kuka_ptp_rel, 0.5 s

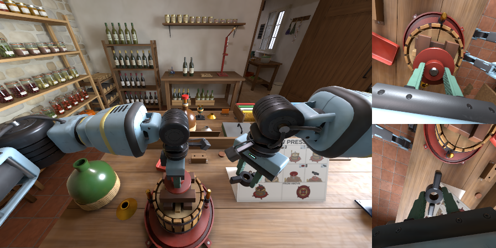R joints 125 46 -94 125 -77 90 -46, 381 -178 301, 0 0 -100, 83 56 0, 35. L joints 112 19 -88 107 93 -92 -2, 411 28 253, -1 0 -100, -100 0 1, 41. Torso joints 461. Base. Camera 168 0 637, 82 0 -57, 0 -100 0

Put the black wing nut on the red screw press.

R: GRIP(24.9)
L: PTP_REL {A1 -1.11, A2 0.00, A3 -0.81, A4 0.10, A5 -1.35, A6 0.83, A7 0.04}
L: GRIP(30.5)
